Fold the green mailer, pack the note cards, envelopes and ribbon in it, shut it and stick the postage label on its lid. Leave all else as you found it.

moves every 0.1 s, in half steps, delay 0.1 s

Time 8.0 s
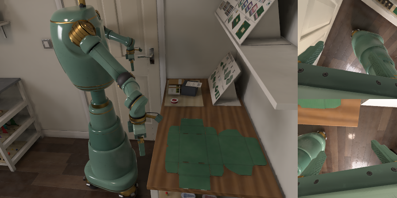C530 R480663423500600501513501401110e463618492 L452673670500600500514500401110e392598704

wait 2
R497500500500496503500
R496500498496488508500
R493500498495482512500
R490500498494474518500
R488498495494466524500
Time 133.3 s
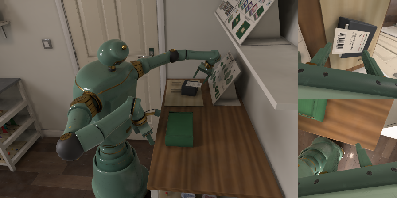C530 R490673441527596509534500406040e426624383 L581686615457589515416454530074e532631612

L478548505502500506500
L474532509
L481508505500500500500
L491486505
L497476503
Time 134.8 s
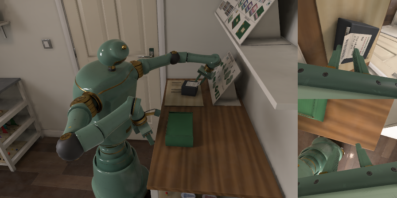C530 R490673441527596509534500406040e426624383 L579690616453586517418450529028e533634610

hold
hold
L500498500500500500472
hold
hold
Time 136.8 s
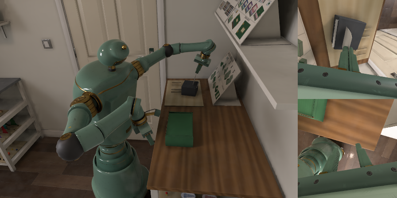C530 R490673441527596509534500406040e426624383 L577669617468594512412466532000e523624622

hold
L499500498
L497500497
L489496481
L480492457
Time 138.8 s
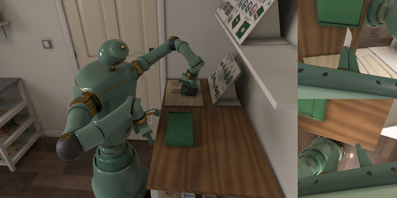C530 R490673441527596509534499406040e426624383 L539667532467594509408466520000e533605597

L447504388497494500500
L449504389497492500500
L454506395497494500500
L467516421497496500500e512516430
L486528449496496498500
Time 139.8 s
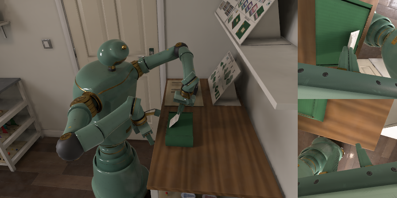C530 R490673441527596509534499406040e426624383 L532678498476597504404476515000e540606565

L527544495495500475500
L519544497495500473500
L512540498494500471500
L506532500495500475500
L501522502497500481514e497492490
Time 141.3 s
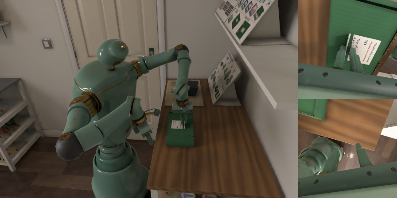C530 R490673441527596509534499406040e426624383 L538692496508600498402508515012e541609563

L502524499
R498500501 L500500500
hold
R500500500
hold
hold
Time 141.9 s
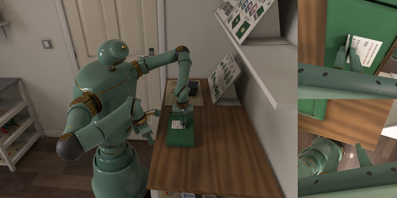C530 R490673441527596509534500406040e426624383 L538695497507600499401507515012e542610562

L500496500
L500490500500500500532
L503490500501500507500
L507494499500500513540
L510496499501500510537
L510496499
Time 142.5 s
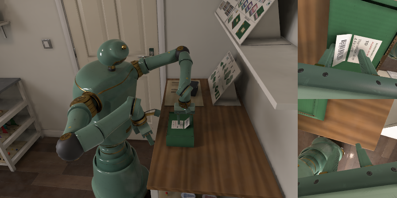C530 R490673441527596509534500406040e426624383 L539694496501600499401501515069e542611563

hold
L500498500
L496494501
L491490502500500500494
L480494504
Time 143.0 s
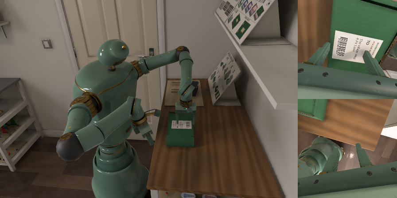C530 R490673441527596509534500406040e426624383 L540693496500600500401500515080e542611564

L473500505
L479504502
L488506502
L494506502
L498502501
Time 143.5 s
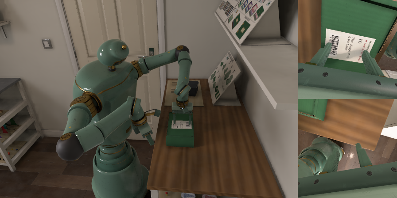C530 R490673441527596509534500406040e426624383 L535693497500600500401500515074e542610563

hold
hold
L500502500
L500506500
L498508501
L498506501
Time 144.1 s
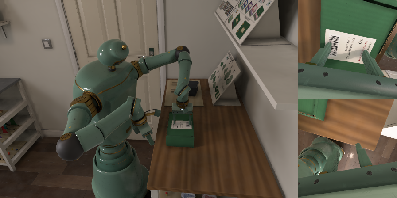C530 R490673441527596509534500406040e426624383 L535694497500600500401500515074e542611563

L498504501
L500506500
hold
L500508500
L500510500
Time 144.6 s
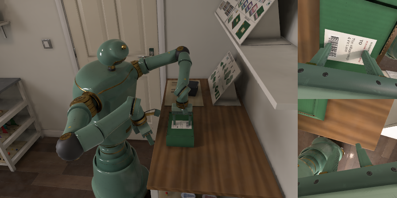C530 R490673441527596509534499406040e426624383 L535695497501600499401501515074e542611563

L498512501
hold
hold
hold
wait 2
L500502500
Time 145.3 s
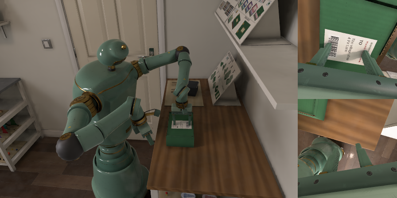C530 R490673441527596509534499406040e426624383 L535695497502600499401502515074e542611563

L498492501
L498472501
L500454506
L508450525500498500500
L517452545500494500506
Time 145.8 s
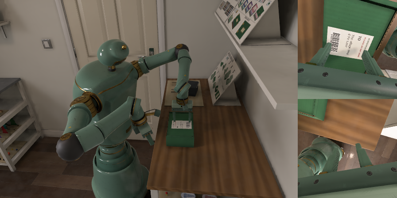C530 R490673441527596509534500406040e426624383 L535688498501600499401501515074e541608565

L526458572501490502500
L533462589501490502504
L538464598500488500500
L538464601502488499504
L536466598503488500500e467502588
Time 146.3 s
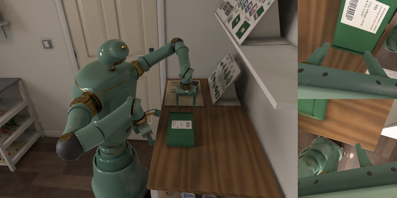C530 R490673441527596510534500406040e425624383 L544677520500600498400501506088e537605588

L535468591503490500500e466508581
L527476569503492500500e475516563
L517484548503494500500e485518538
L509492524e494512518
L504498507
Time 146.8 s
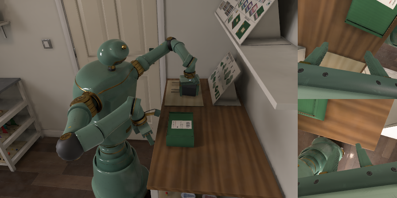C530 R490673441527596510534500406040e425624383 L551671539500600499400500498088e529608607

hold
hold
hold
hold
hold
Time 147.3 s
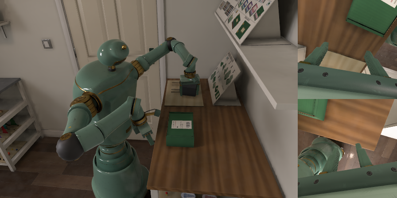C530 R490673441527596509534500406040e426624383 L551671539500600500400500498088e529609608

hold
hold
hold
hold
hold
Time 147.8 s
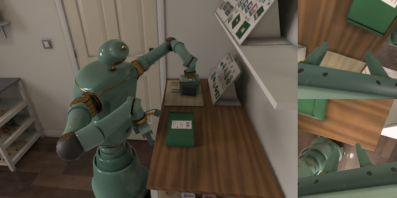C530 R490673441527596509534500406040e426624383 L551671539500600500400500498088e529609608

done
